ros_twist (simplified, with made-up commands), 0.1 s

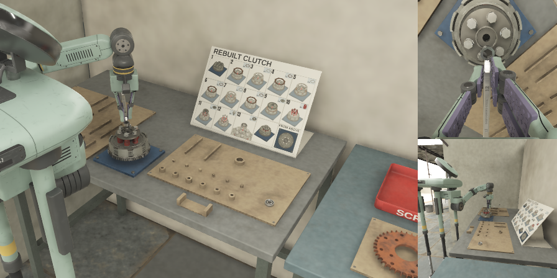R 576 130 134, -1 2 -100, -77 63 2, 10. Base. Camera -301 -855 856, 68 50 -53, 61 -79 3

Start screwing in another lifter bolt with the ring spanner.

twist: {linear: {x: -0.067, y: 0.020, z: -0.002}, angular: {x: -0.03, y: -0.01, z: 2.04}}
gripper: {position: 0.000}
cmd_vel: {linear: {x: 0.000, y: 0.000}, angular: {z: 0.00}}
